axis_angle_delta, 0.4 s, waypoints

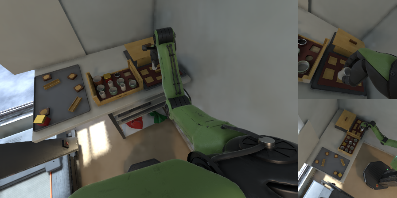R 645 -195 171, -8 -1 -100, 99 -10 -8, 22, tips 15 29 124, 24 67 125, 6 65 125, -10 43 55. Base. Camera 117 -19 650, 52 -14 -84, -26 -97 0

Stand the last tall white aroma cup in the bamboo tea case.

position: 3.6 10.7 -0.8; rotation: -0.01 -0.01 1.00 19.2; gripper: 0.7; thumb: 0.1 1.0 -0.2; index: -0.1 -0.4 -0.1; middle: 0.0 -0.5 -0.2; ring: 0.0 0.0 0.0
base: 0.0 0.0 0.0
